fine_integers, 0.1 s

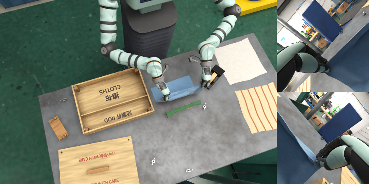R 584 -106 985, 29 4 -96, 95 13 29, 0, tips 13 37 103, 18 45 104, 3 46 105. L 585 120 986, 37 -7 -93, -91 16 -37, 0, tips 12 -36 106, 19 -43 106, 3 -41 106. Base. Camera 849 -361 2091, -29 10 -95, 31 95 1
58444,-10582,98473,19280,22061,3264,0,1324,3690,10271,1758,4474,10416,318,4576,10458,58537,12014,98628,-18467,21943,-4291,0,1207,-3569,10560,1873,-4294,10580,252,-4057,10584,0,0,0

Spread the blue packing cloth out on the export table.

58758,-10575,96686,19581,22111,2962,0,1394,4115,10114,1731,4171,10300,333,4476,10387,58831,12035,96726,-18519,22007,-4123,0,1366,-4954,10127,1662,-3145,10163,338,-3557,10399,-22,3,-5
